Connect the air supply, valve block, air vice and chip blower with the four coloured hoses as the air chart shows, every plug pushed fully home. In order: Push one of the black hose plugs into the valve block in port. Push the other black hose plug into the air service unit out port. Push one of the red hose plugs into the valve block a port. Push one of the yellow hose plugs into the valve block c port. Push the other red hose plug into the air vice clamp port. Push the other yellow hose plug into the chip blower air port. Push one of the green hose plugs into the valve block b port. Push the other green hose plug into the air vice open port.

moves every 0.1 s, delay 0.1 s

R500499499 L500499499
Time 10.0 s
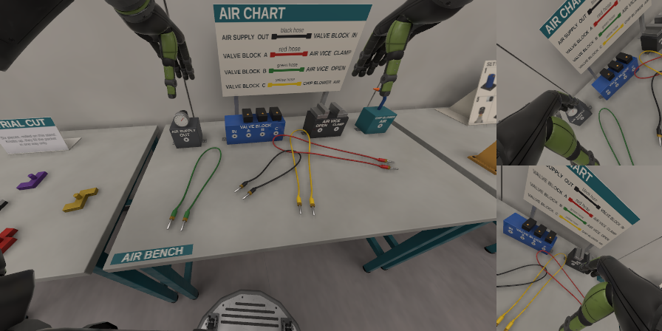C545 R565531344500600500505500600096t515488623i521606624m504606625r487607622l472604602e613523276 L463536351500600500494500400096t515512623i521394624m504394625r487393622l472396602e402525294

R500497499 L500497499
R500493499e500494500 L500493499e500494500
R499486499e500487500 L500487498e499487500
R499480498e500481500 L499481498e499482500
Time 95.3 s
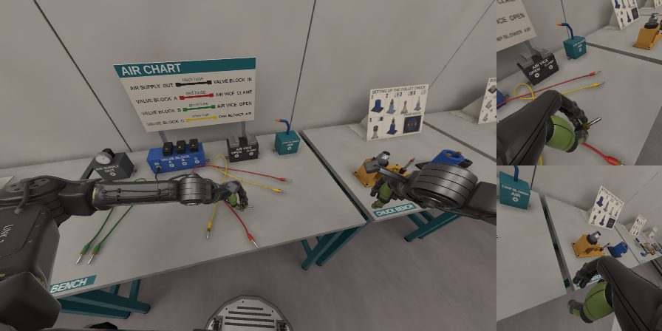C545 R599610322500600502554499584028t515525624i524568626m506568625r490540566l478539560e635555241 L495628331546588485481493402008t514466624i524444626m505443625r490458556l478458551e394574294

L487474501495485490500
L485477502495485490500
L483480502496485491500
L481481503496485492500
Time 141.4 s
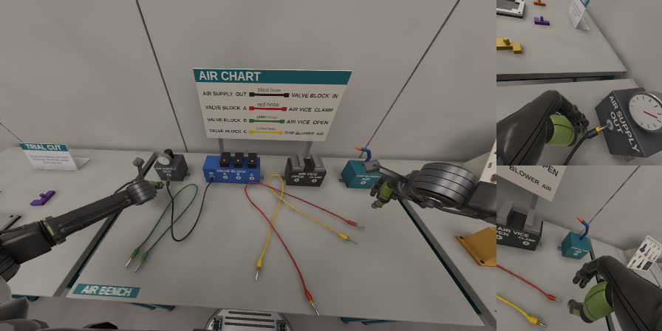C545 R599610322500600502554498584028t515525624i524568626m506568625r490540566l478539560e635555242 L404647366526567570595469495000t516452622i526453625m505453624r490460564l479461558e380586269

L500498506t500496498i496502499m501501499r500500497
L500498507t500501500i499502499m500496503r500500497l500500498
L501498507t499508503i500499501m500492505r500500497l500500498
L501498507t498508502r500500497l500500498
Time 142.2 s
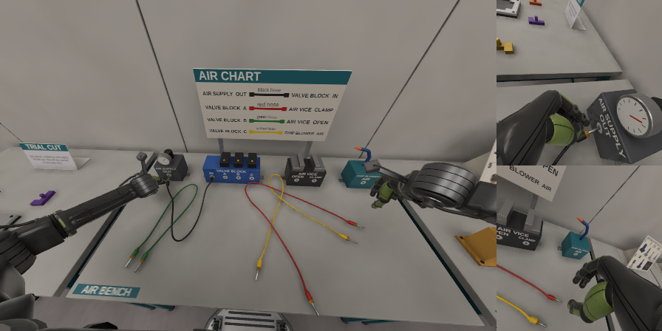C545 R599610322500600502554498584028t515525624i524568626m506568625r490540566l478539560e635555242 L405647373526567570595469495000t516449620i525450625m505459619r490459559l479459553e383588273

L500498507t496507502r500500501
L501499506t496507501
L500499504t496507501
hold
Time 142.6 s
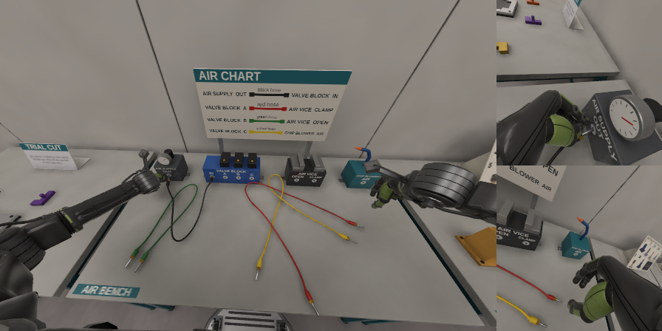C545 R599610322500600502554498584028t515525624i524568626m506568625r490540566l478539560e635555242 L405646376526567570595469495000t516450619i526450626m505460620r490459560l478460554e385589275

Lt495507502
L500499499t495507501i501498500
hold
Li502498501m498490506
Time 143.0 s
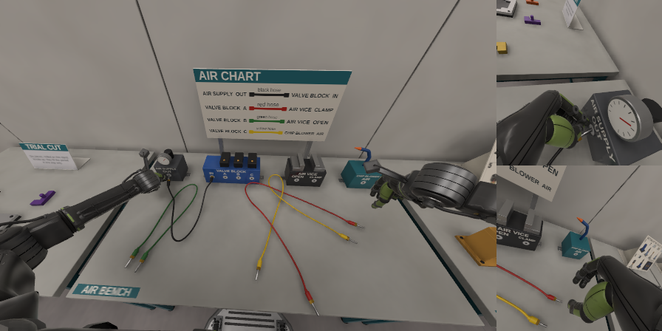C545 R599610322500600502554498584028t515525624i524568626m506568625r490540566l478539560e635555242 L405646376526567570595469495000t516451619i526451625m505461619r490459560l478460554e385589275

L499498499t494509502i502497501m498488506r500500501l500500501
L498496499t494517503i502491502m498482506r500500502l501501502
L497494498t495523503i501483503m499479504l501502503
L497494497t497521502i498484501m499481502r500500502l501502503
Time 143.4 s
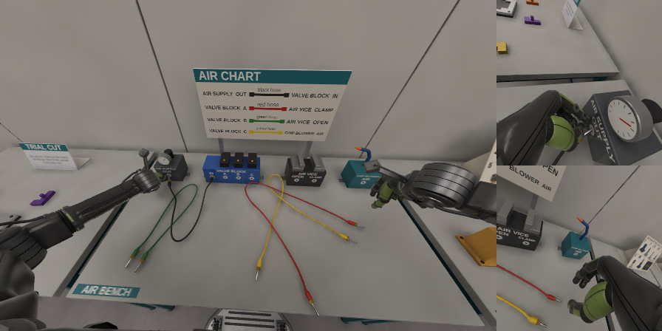C545 R599610322500600502554498584028t515525624i524568626m506568625r490540566l478539560e635555242 L404646376526567570595469495001t512462620i529444627m503446626r490459561l479460556e384588274

L499494497496499500500t500512501i497488499m500487500r500500502
L501494498489498499500t501505501i498493499m501494499
L503495498485499498500t502501501i498498498m502498499r500500502l500499501
L503495497484499498500t502499501i498501499
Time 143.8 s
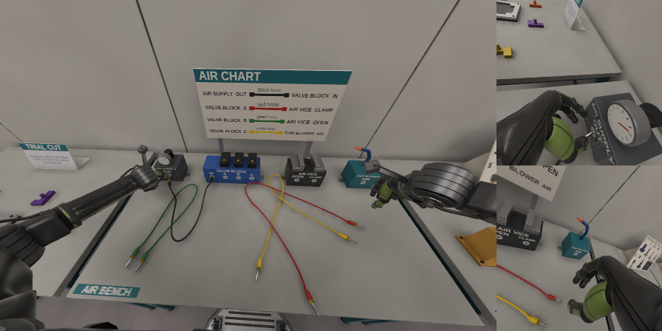C545 R599610322500600502554498584028t515525624i524568626m506568625r490540566l478539560e635555242 L404644375525574563595468500033t511478622i527428627m503431626r490459563l479462558e385587278

L503495496483498498500t502499501m502500500r500500502e508491517
L503496496483498497500l500500501e511493520
L503496497484498498500t501499501r500501501l500500501
L503496497484498498500t501499501
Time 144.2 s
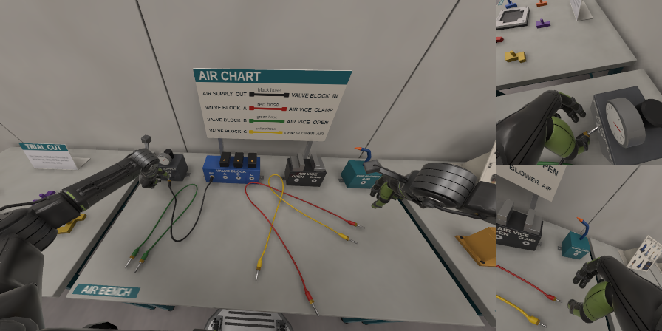C545 R599610322500600502554498584028t515525624i524568626m506568625r490540566l478539560e635555242 L405643373527586543593465511031t513477623i525430626m506431626r490459565l479461559e389584285

L503495497484498498500
L503496497484498498500
L503497497488499498500t501499500i499501499
hold
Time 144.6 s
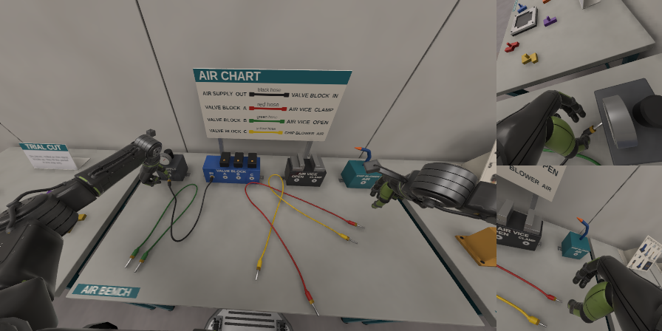C545 R599610322500600502554498584028t515525624i524568626m506568625r490540566l478539560e635555241 L407642371529593522592466521030t514476624i524430626m506431626r490460566l479461560e396583292

L499498499499500500500
L499499499
hold
hold
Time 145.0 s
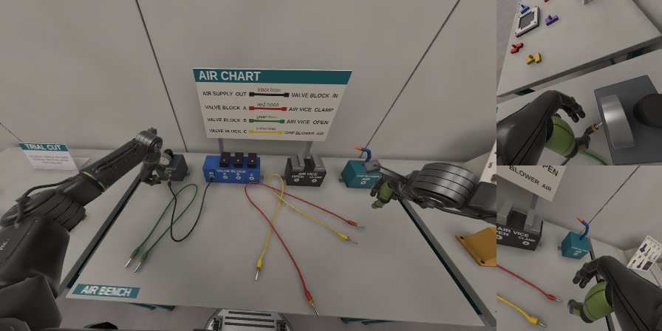C545 R599610322500600502554498584028t515525624i524568626m506568625r490540566l478539560e635555241 L407642371530593520591466522029t515475624i524431625m506431626r490460566l479461560e396583293

L500499499
hold
hold
hold
hold
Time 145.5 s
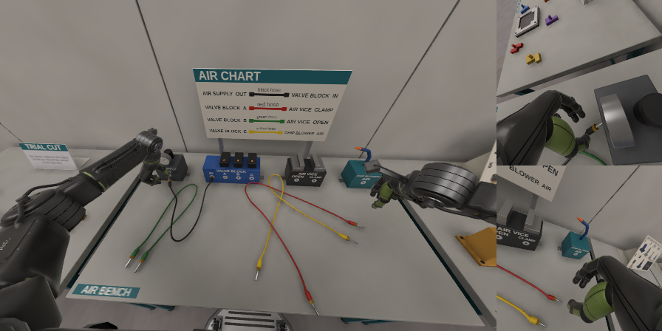C545 R599610322500600502554498584028t515525624i524568626m506568625r490540566l478539560e635555241 L407642371530593520591466522029t515475624i524431625m506431626r490460566l479461560e396583293

hold
hold
hold
hold
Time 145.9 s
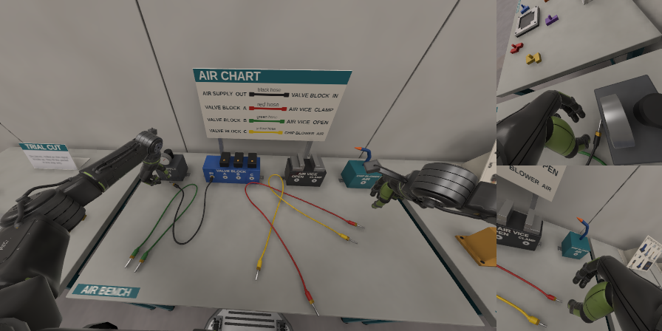C545 R599610322500600502554498584028t515525624i524568626m506568625r490540566l478539560e635555241 L407642371530593520591466522029t515475624i524431625m506431626r490460566l479461560e396583293

hold
hold
hold
hold
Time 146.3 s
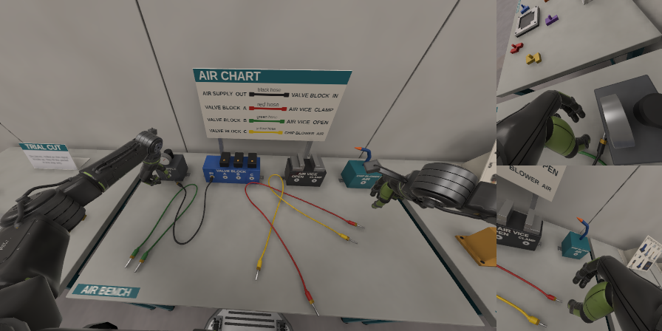C545 R599610322500600502554498584028t515525624i524568626m506568625r490540566l478539560e635555241 L407642371530593520591466522029t515475624i524431625m506431626r490460566l479461560e396583293

L501505499505500502500t501497500i500501500m501503499
L502510498511500503500t502482495i499508498m500510496r500500498l500499498
L503512497513501503500t501494499i500503499m500504498r499500500l500500499
L503511498513501503500t502480493i499510497m500510496r500500498l500500498
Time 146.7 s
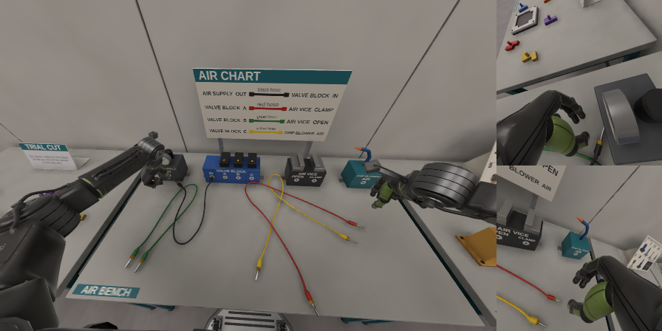C545 R599610322500600502554498584028t515525624i524568626m506568625r490540566l478539560e635555241 L408645371526591531593467518012t516464621i523436624m506438623r490460565l479461558e393585288

L502510500509500502500t500501501i500500501m500500501r500500501l500500501
L502508501t501489497i499506499m500506499r500499498l500500499
L503507502t498515505i501494502m500493503r500500502l500500502
L502506502
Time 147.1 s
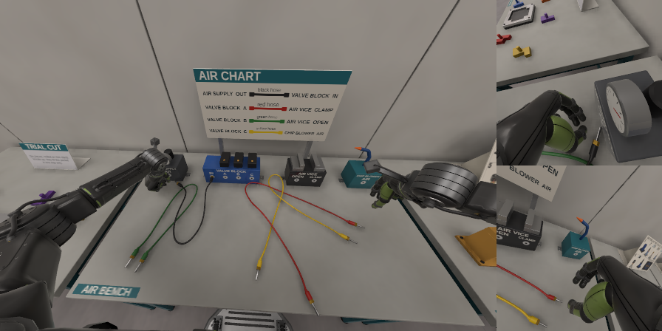C545 R599610322500600502554498584028t515525624i524568626m506568625r490540566l478539560e635555241 L409649372525589539593467515003t516459621i523440624m506441623r490460564l478461558e393588287

L501503501
L500500499
hold
hold
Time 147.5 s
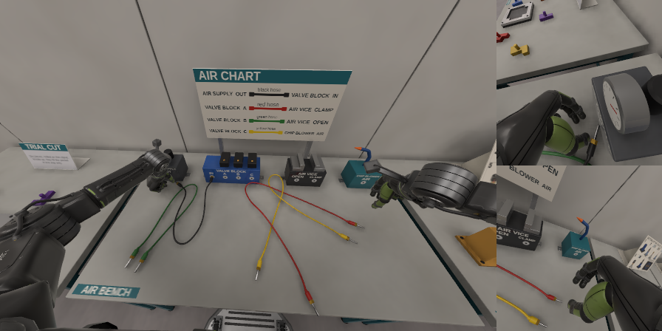C545 R599610322500600502554498584028t515525624i524568626m506568625r490540566l478539560e635555241 L409650373525589539593467515024t515473625i524434625m506434625r490460566l478461560e394588287

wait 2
Lt500493499i500504500m500504500
Lt500493499
Lt500494500i500504500m500504500
Lt500497500i500504500m500504500
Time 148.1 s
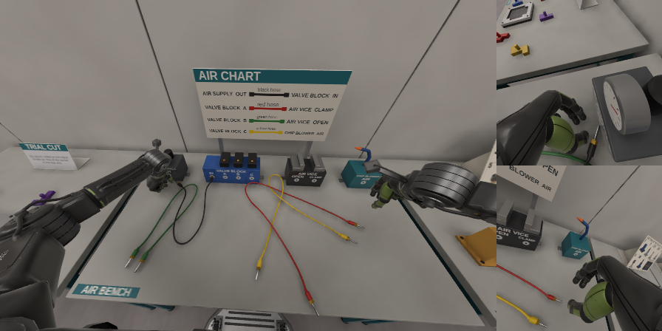C545 R599610322500600502554498584028t515525624i524568626m506568625r490540566l478539560e635555241 L409650373525589538593467515014t515467624i524438625m506438625r490460566l478461560e394588287

Lt500497500i500504500m500504500
Lt500496500i500504500m500504500
Li500504500m500505500
Lt500497500i500504500m500504500
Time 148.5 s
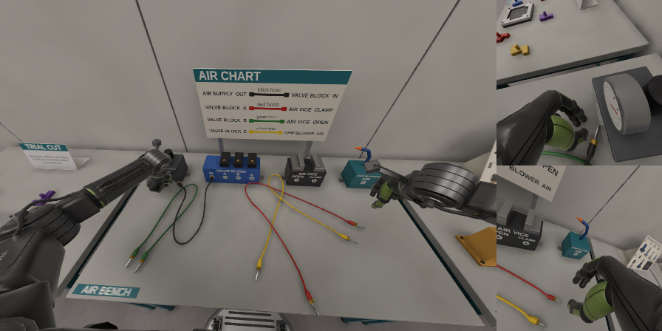C545 R599610322500600502554498584028t515525624i524568626m506568625r490540566l478539560e635555241 L409650373525589538593467515006t515463624i524442625m506443625r490460566l478461560e394588287

Lt500496500i500505500m500505500
Lt500496500i500505500m500505500
Lt500496500i500505500
Lt500499500i500501500m500501500
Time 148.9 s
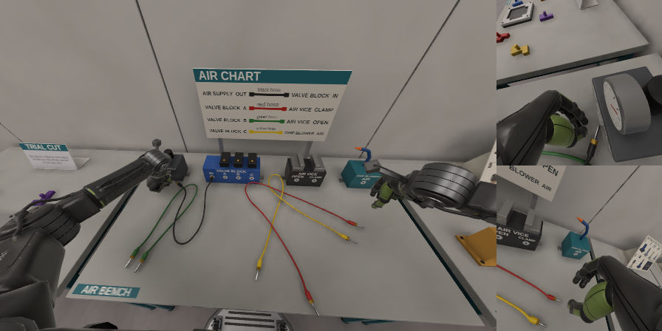C545 R599610322500600502554498584028t515525624i524568626m506568625r490540566l478539560e635555241 L409650373525589538593467515000t515459624i524448626m506448625r490460566l478461560e394588287

Lt501494498i499503499m500503499r500500499l501500499
Lt501488496i498506498m500506497r500500497l501500497
Lt501486494i498507497m499507496
Lt500495499i499503499m500503499r500500497l501500497
Lt500498499i500501499m500501499r500500497l501500497
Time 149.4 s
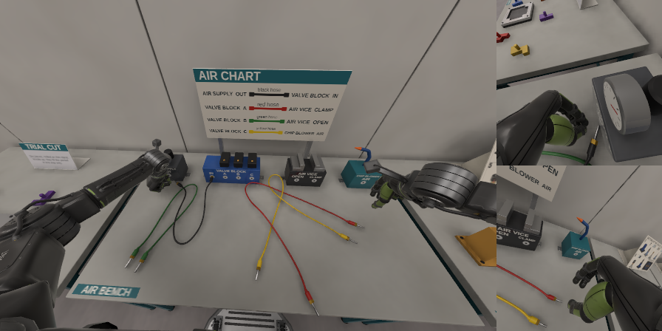C545 R599610322500600502554498584028t515525624i524568626m506568625r490540566l478539560e635555241 L409650373525589538593467515000t515456623i523449625m506450625r490460564l479461557e394588287

Lr500500497
Lr500499498l500499498
hold
hold
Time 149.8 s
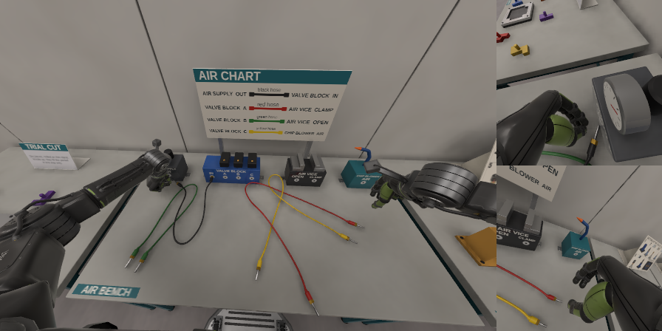C545 R599610322500600502554498584028t515525624i524568626m506568625r490540566l478539560e635555241 L409650373525589538593467515000t515458624i524449625m507449625r491459560l479460554e394588287

Li499502500
hold
Ll500500501
hold
L502499500499497502500t500499500i500500499m499500500
L506498500496491504500t500507501i501492501m500492501r500500502l500500502
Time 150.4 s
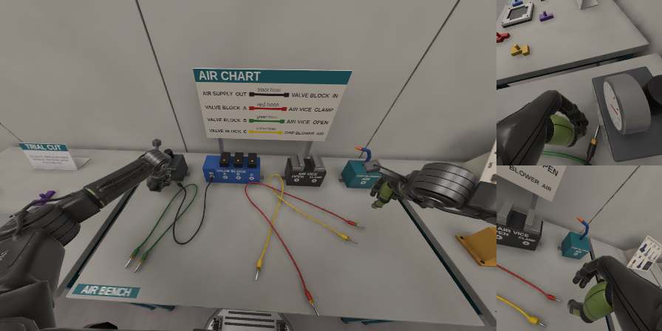C545 R599610322500600502554498584028t515525624i524568626m506568625r490540566l478539560e635555241 L409650373524589538593468516000t515458624i523449626m507449625r491459561l479460555e395588288

L510498501494487505500t500516501i501484501m500484501l500502503e522499521
L512498501493486505500t500518500i500482500m500482500
L511497501493486505500t500513500r499500502l500501503
L510497501493486505500m500494500
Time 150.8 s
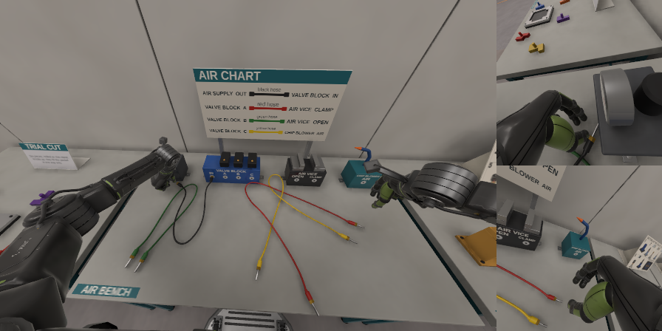C545 R599609322500600502554498584028t515525624i524568626m506568625r490540566l478539560e635555241 L413650373511594533590477536025t515473624i524433626m506433625r491459562l478462558e405588297

L510498501493486505500r500500502
L511498501493486505500r500500502
L509500501494488505500
L507503502495490504500
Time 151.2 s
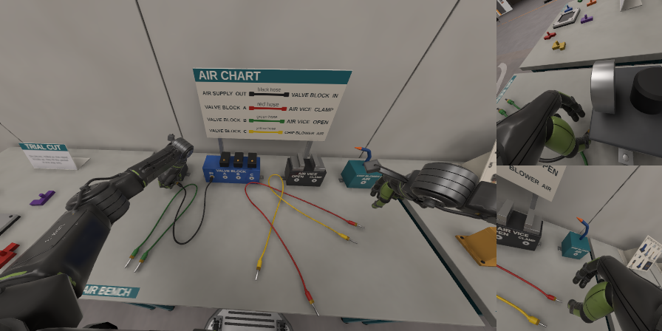C545 R599609322500600502554498584028t515525624i524568626m506568625r490540566l478539560e635555241 L417650374498597523582488556032t515477624i524429625m506430625r490459565l478461559e420587305

L504507502497493503500r500500501
L502509502
L500509500
L499507499
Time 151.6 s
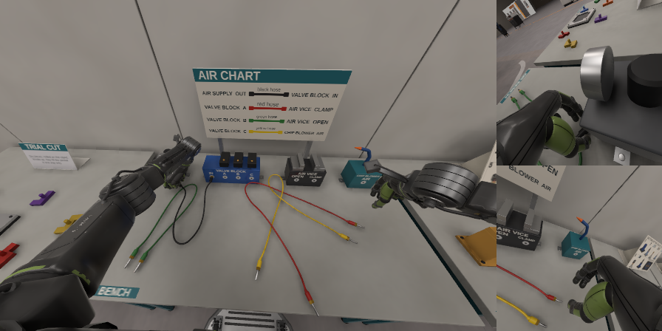C545 R599609322500600502554498584028t515525624i524568626m506568625r490540566l478539560e635555241 L419653374492598519577494563032t515477625i524429625m506430625r490460566l478461560e430587308

L499505499
hold
hold
hold
